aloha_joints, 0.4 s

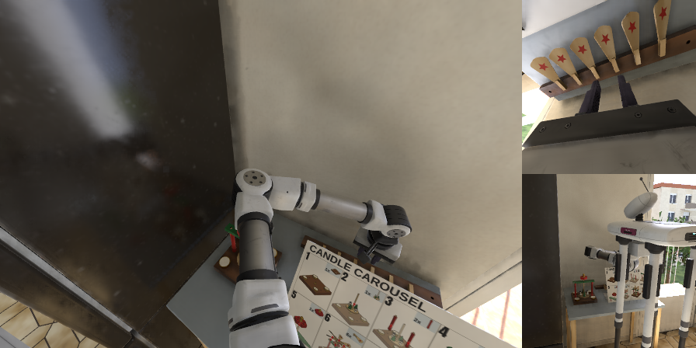R joints -32 96 100 114 98 74 -65, 689 -196 901, 18 -6 -98, 33 94 0, 32. Torso joints 677. Base. Camera 253 29 1484, 77 27 -58, 33 -94 0
[-0.563, 1.683, 1.742, 1.998, 1.713, 1.285, -1.130, 0.29, 0.677, 0.000, 0.000, 0.000]

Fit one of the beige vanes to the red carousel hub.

[-0.296, 1.591, 1.808, 1.835, 1.853, 1.291, -1.411, 0.29, 0.677, 0.000, 0.000, 0.000]
